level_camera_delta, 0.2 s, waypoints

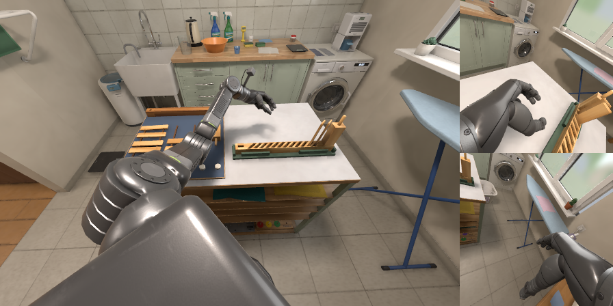R 529 219 -192, 0 100 0, 74 0 67, 96, tips 15 -12 123, 21 106 124, 4 106 125, -13 107 122, -28 104 102. L 187 412 632, 69 56 -45, -47 -12 -87, 38, tips 15 -20 124, 24 -73 125, 6 -74 125, -10 -40 66, -21 -39 59. Base. Head 48 48. Camera 1412, -1 75 66, 100 2 0

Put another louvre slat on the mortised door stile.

Rt500500500 L444505513505494516500t500500500i500501500m500500500r500500500l500500500 E500500
